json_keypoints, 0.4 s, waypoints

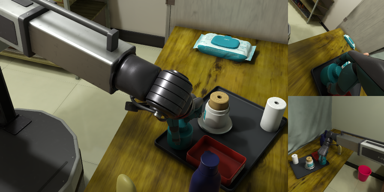R 694 88 53, 13 5 -99, -26 97 1, 54, tips 15 12 122, 24 81 123, 6 82 123, -8 28 64, -17 31 56. Base. Camera 908 -462 651, -38 66 -65, 87 50 0
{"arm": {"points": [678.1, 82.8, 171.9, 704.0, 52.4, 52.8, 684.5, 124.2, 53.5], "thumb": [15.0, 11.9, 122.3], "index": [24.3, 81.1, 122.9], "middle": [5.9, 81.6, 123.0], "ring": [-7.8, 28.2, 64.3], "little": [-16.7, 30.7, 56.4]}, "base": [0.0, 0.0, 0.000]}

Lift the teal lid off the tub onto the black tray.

{"arm": {"points": [677.8, 82.7, 168.2, 702.2, 58.8, 49.2, 686.2, 117.3, 49.7], "thumb": [15.0, 17.8, 121.8], "index": [23.8, 77.6, 123.0], "middle": [6.1, 78.6, 122.5], "little": [-16.5, 30.4, 57.8]}, "base": [-0.2, 0.0, 0.000]}
